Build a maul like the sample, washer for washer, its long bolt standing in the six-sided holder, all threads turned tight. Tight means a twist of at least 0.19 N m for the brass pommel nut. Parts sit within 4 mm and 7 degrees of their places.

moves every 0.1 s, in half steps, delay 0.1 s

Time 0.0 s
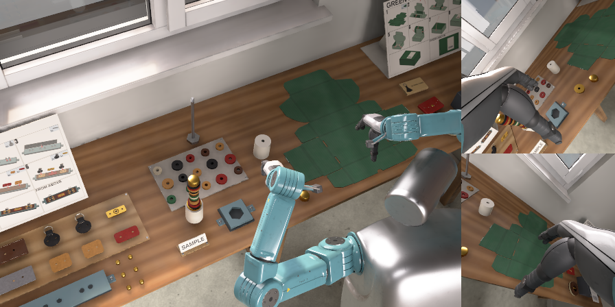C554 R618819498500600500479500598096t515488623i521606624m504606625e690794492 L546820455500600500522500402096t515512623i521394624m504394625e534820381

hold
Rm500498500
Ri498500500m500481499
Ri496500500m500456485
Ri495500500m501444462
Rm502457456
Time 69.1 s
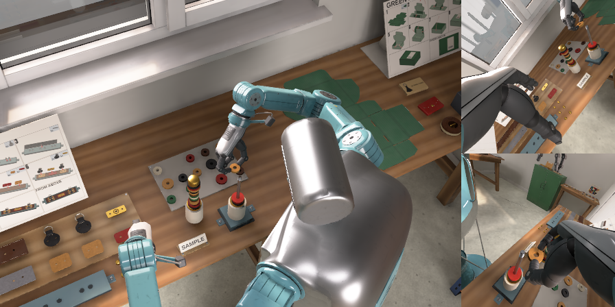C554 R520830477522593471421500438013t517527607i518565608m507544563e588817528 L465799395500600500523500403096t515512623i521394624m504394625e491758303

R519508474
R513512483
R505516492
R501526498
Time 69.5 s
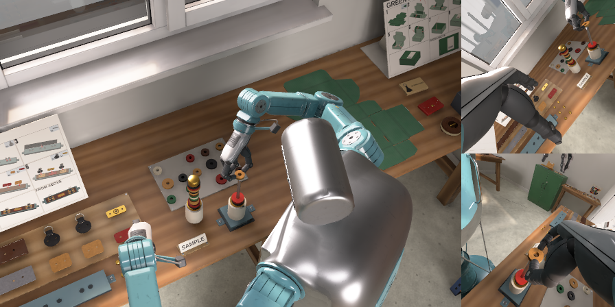C554 R524831472522593471421500438013t517527607i518565608m507544563e590819528 L465799395500600500523500403096t515512623i521394624m504394625e491758303

R499540502
R499558502
R500576500
R500584500
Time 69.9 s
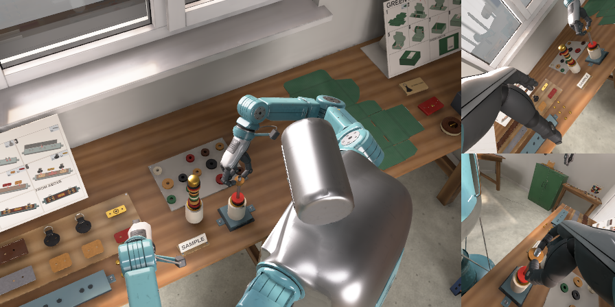C554 R523841472522593471421500438013t517527607i518565608m507544563e594823526 L465799395500600500523500403096t515512623i521394624m504394625e491758303

R500582500
R500570500
R500548500
R500526500
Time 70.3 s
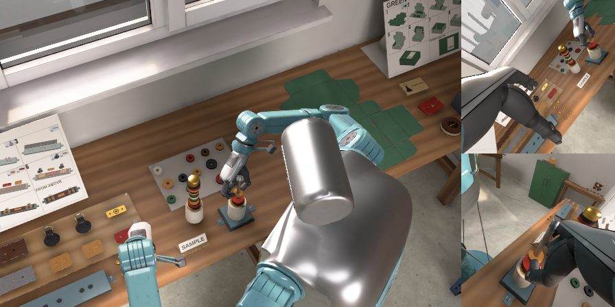C554 R523857472522593471421500438013t517527607i518565608m507544563e597828523 L465799395500600500523500403096t515512623i521394624m504394625e491759303

R500510500
hold
R500500500
hold
Rt500502499i500496499
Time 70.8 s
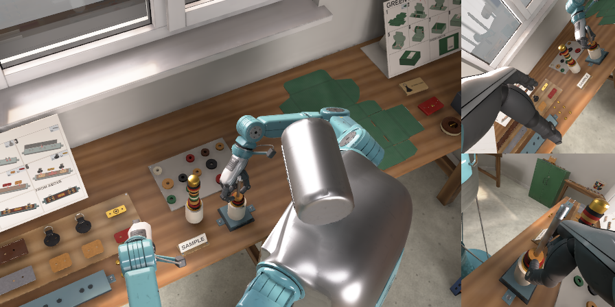C554 R523860472522593471421500438013t517527607i518565608m507544563e598828522 L465799395500600500523500403096t515512623i521394624m504394625e491758303

R499500502t501500500i500499500
R492498509t500499500i500501500
R482496521t499498500i500502500
R472498544500502500500t499497500i500503499
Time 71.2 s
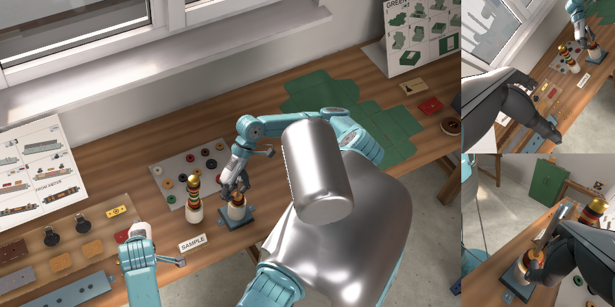C554 R522859473522593471421500438014t518526607i518566608m507544563e596828523 L466799395500600500523500403096t515512623i521394624m504394625e491758303

R464504567500504500500t499494500i499506499m500499504
R467512586500510500500t499496500m500500506
R478522598502514501500i499504500m500500506
R487530603502518501500m500500506
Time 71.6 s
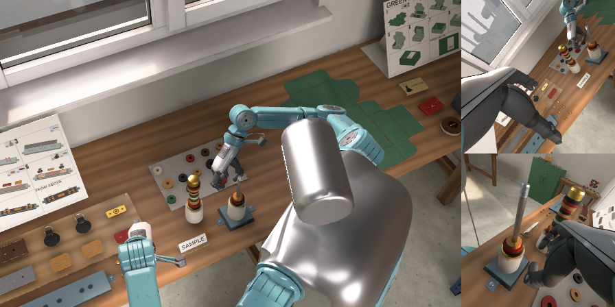C554 R516861488521593470418500442022t516521607i517571607m507544567e594826524 L465799395500600500523500403096t515512623i521394624m504394625e491758303

R488532604500520500500m500500505
R488534604501520498500m500500504
R488532604503520499500
R489532602502520501500
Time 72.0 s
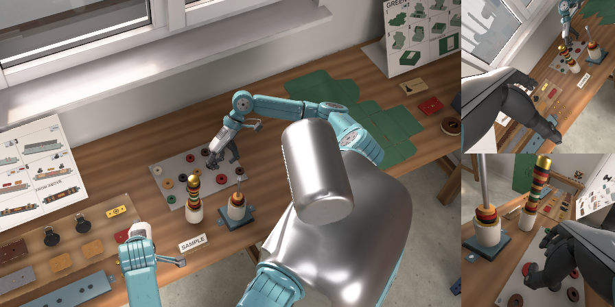C554 R513868510517593467411500454022t516521607i517572608m507544573e594825525 L465799395500600500523500403096t515512623i521394624m504394625e491759303

R489532602502520501500m500500501
R489534600500518500500t501501499
R489536600502518501500
R492544576503514499500
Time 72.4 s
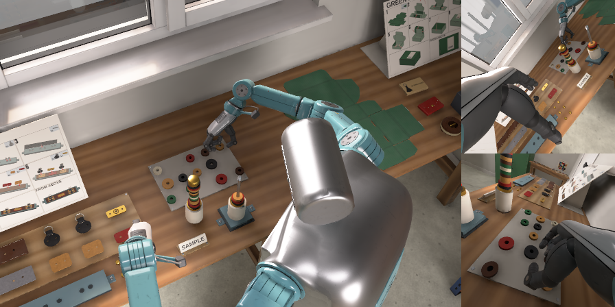C554 R510875532512593465406499467022t516521607i517572608m507544574e586823524 L465799395500600500523500403096t515512623i521394624m504394625e491759303

R495554537503508499500
R497552508
R500540500
R500524500
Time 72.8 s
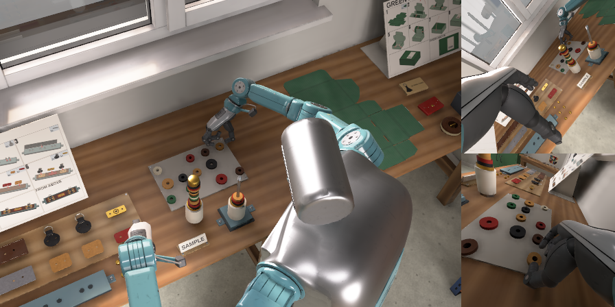C554 R510885539510593465404500472022t517522606i517572608m507544574e580824522 L465799395500600500523500403096t515512623i521394624m504394625e491758303

hold
R500502500
hold
hold
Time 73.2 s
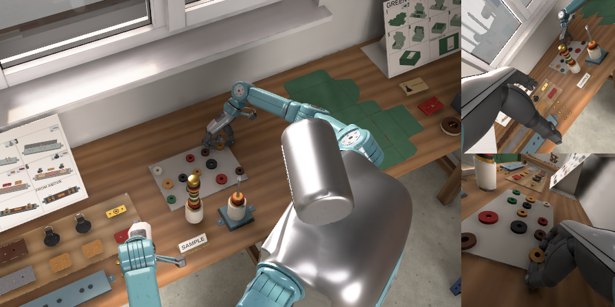C554 R510887539510593466404500472022t517522606i517572608m507544574e579825522 L465799395500600500523500403096t515512623i521394624m504394625e491758303

Rt500505500i500495500
hold
hold
Ri500495500
Ri500495500
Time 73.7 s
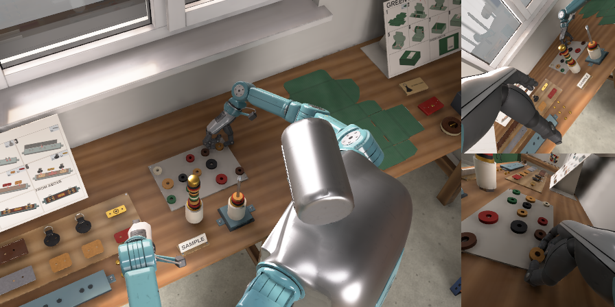C554 R510887539510593466404500472015t517526606i517568608m507544574e580825522 L465799395500600500523500403096t515512623i521394624m504394625e491758303

Rt500497500i500499499
Rt500500499i500499499m500500499
Rt500503499i500497498m500500497
R500490500t500505499
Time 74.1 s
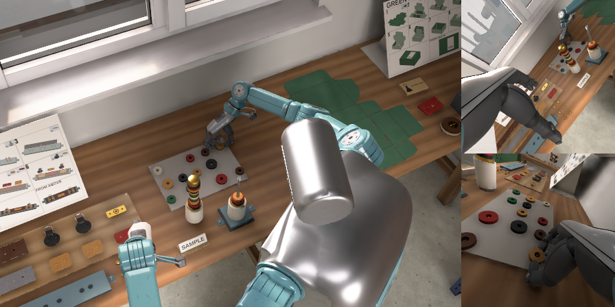C554 R510887539510593466404500472015t517525606i517566607m507544574e580825522 L465799395500600500523500403096t515512623i521394624m504394625e491758303

R499474497t501506499i501495498m500500497
R502452485500498500500i501494499m500500497
R505436463500494500500m500500497e550490518
R509426442500492500500t500505498i501494498m500500497
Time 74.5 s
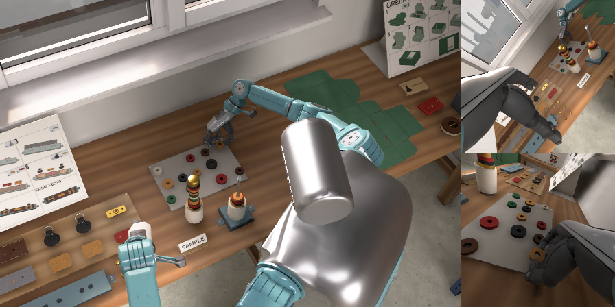C554 R510882538510593466404500472013t517527606i518566607m507544570e583824523 L465799395500600500523500403096t515512623i521394624m504394625e491758303

R511428427498488499500m500500497
R509430418497488501500m500500497
R509432415497486501500
R511430415497486501500m500500497
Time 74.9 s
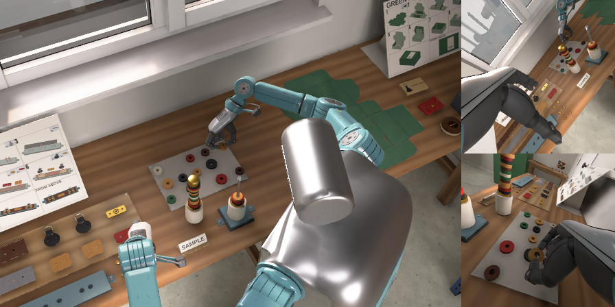C554 R512865521513594467407500464013t518527606i518566608m507544566e595822527 L465799395500600500523500403096t515512623i521394624m504394625e491758303

R511430415498486499500
R511432415500486500500
R510432417500486500500m500501498
R510432417497488501500
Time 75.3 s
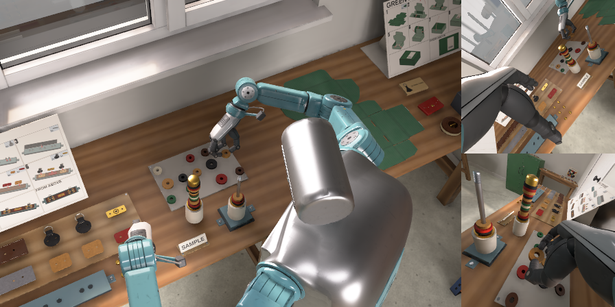C554 R514852506516594469410500456013t518527606i518566608m507544564e597820528 L465799395500600500523500403096t515512623i521394624m504394625e491758303

R510430417497488501500
R512434418498488499500
R513438423498488499500
R514450438498490499500
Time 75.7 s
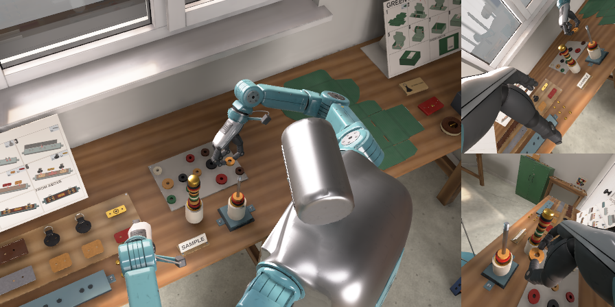C554 R517836486519593470415500447013t518527606i518566608m507545562e592817529 L465799395500600500523500403096t515512623i521394624m504394625e491758303

R514464459
R511480476
hold
hold
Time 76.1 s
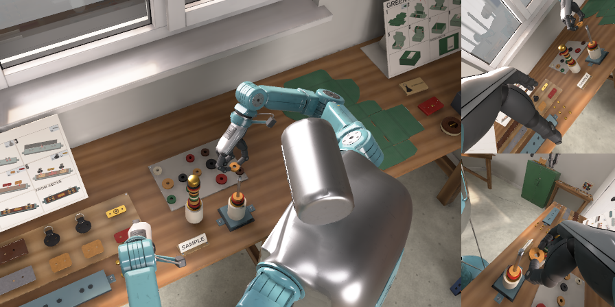C554 R520829478520593470417500444013t518527606i518566608m507545562e589816529 L465799395500600500523500403096t515512623i521394624m504394625e491758303

R500500500
hold
R505500492503500499500
R514502478506500499500
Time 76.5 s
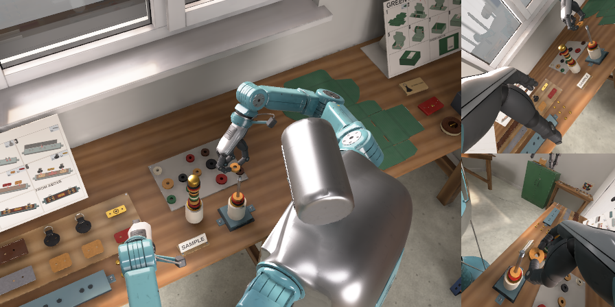C554 R520829477521593471417501444013t518527606i518566608m507545562e589816529 L465799395500600500523500403096t515512623i521394624m504394625e491758303

R517506470507500497500
R514510474507500497500
R509516482504500498500e502498501
R505524492
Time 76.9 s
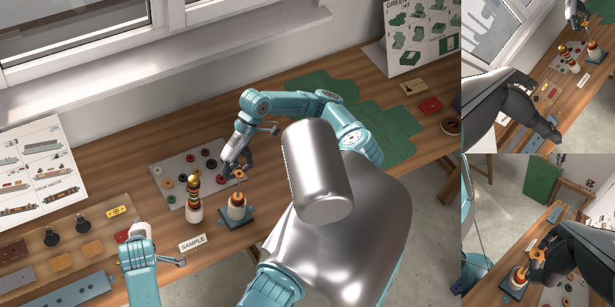C554 R523832472522594475417505444013t518527606i518566608m507545562e589817529 L465799395500600500523500403096t515512623i521394624m504394625e491758303

R503540499
R500564500
R500582500
R500592500
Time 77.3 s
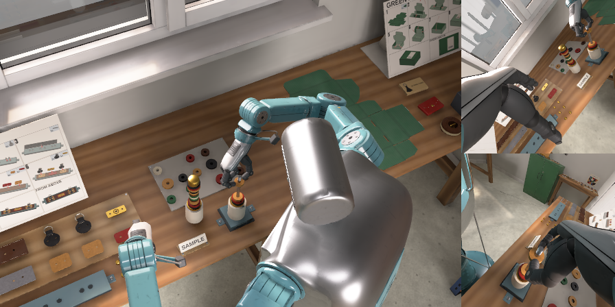C554 R524844472522594474417505444013t518527606i518566608m507545562e594821527 L465799395500600500523500403096t515512623i521394624m504394625e491758303

R500584500
R500560500
R500534500
R500514500
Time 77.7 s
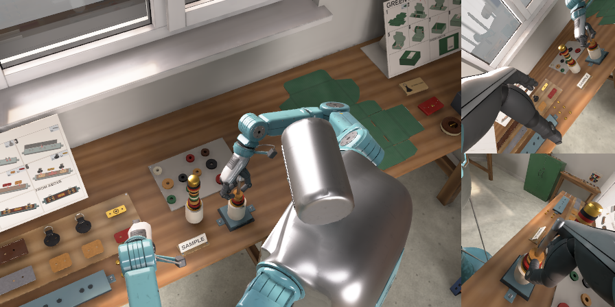C554 R524857472522594474417505444013t518527606i518566608m507545562e597825525 L465799395500600500523500403096t515512623i521394624m504394625e491758303

hold
hold
R499500502t500503498i501495498
R497498505t500501499i500498499
R489498517t500499500i500501500
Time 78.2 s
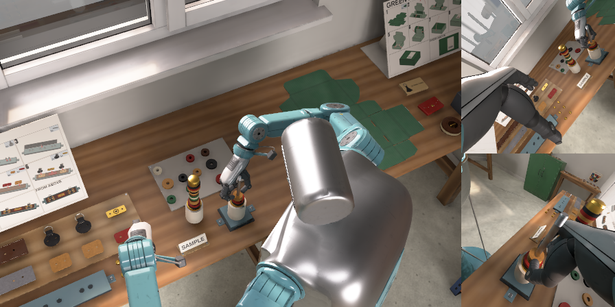C554 R523858472522594475417505444013t518527606i518566608m507545562e597825524 L465799395500600500523500403096t515512623i521394624m504394625e491758303

R480498532t500498500
R476506560t499497500i500502500
R480516580500502500500t499496500i499504500m500499502
R499534592499506502500t499496500i499506500m500499506
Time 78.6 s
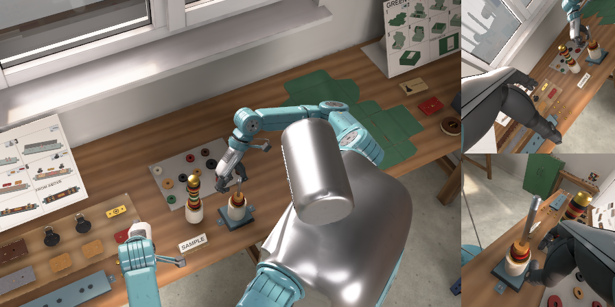C554 R519859484522594474417505445017t517524606i517568608m507545563e596824525 L465799395500600500523500403096t515512623i521394624m504394625e491758303

R516548593496508502500m500498507
R526554593496508502500m500499507
R526556590496508502500m500500506
R525560587498508503500m500501505
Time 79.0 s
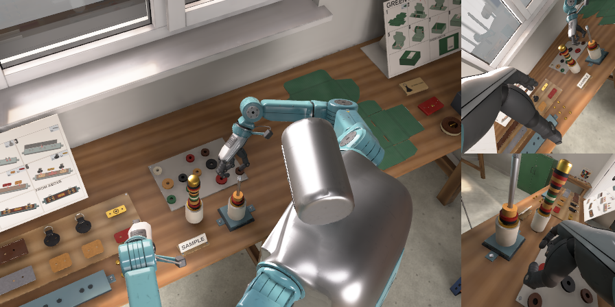C554 R523868501520594471414502449021t517522606i516573608m507543570e603823526 L466799395500600500523500403096t515512623i521394624m504394625e491758303

R522562581498508503500
R517562551
R508558517500502500500
R503548499
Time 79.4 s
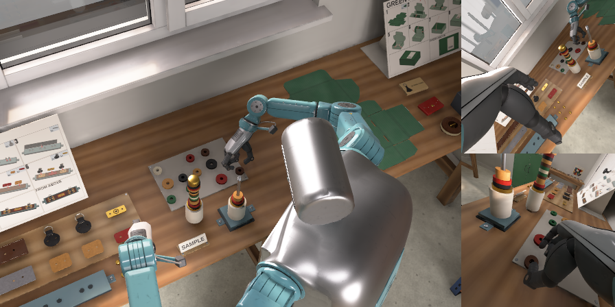C554 R527883514517593468412499453022t517522606i516573608m507544574e605826524 L465799395500600500523500403096t515512623i521394624m504394625e491758303

R500532500
R500516500
hold
hold
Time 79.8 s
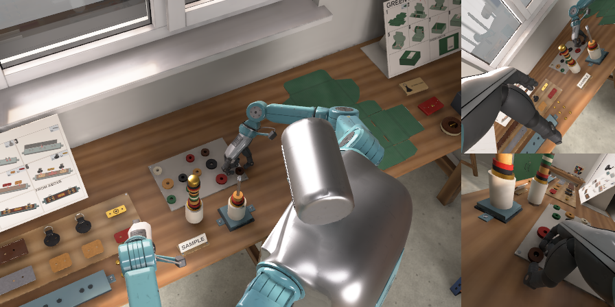C554 R527887514516593468412500453022t517522606i517573608m507544574e604827523 L465799395500600500523500403096t515512623i521394624m504394625e491758303

Rt500503500i500497500
Rt501505500i501495500
Ri501495500
Rt500503500i500495500
Ri500495500
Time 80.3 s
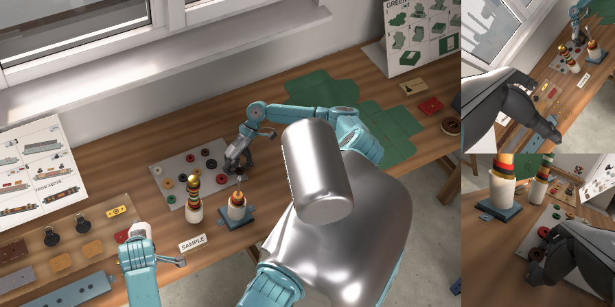C554 R527887514517593468412500453016t517525606i517568608m507544574e605827523 L465799395500600500523500403096t515512623i521394624m504394625e491758303

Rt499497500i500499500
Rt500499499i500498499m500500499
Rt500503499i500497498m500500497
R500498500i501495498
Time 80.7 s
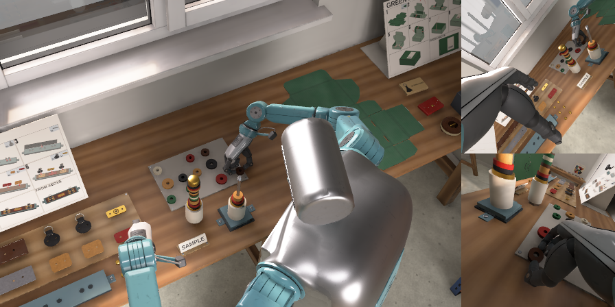C554 R527887514517593468412500453016t517524606i517566608m507544574e605827523 L465799395500600500523500403096t515512623i521394624m504394625e491758303

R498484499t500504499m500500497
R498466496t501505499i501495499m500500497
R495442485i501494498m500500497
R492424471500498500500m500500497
